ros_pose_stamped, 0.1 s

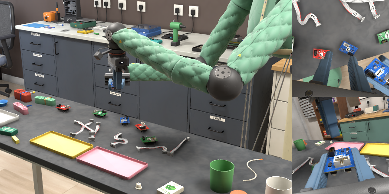R 790 11 959, 18 98 0, 98 -18 0, 39. L 792 97 991, 2 0 -100, 20 -98 0, 29. Camera 942 1724 1521, -15 -93 -34, -99 16 0
right_pose: {position: {x: 0.7905, y: 0.0114, z: 0.9595}, orientation: {x: -0.542, y: -0.455, z: -0.542, w: 0.453}}
right_gripper: {position: 0.0392}
left_pose: {position: {x: 0.7917, y: 0.0972, z: 0.9913}, orientation: {x: -0.995, y: -0.103, z: -0.008, w: 0.001}}
left_gripper: {position: 0.0289}

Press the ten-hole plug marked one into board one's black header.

right_pose: {position: {x: 0.7907, y: 0.0119, z: 0.9592}, orientation: {x: -0.542, y: -0.454, z: -0.543, w: 0.453}}
right_gripper: {position: 0.0294}
left_pose: {position: {x: 0.7924, y: 0.1279, z: 0.9488}, orientation: {x: -0.978, y: -0.207, z: -0.012, w: 0.003}}
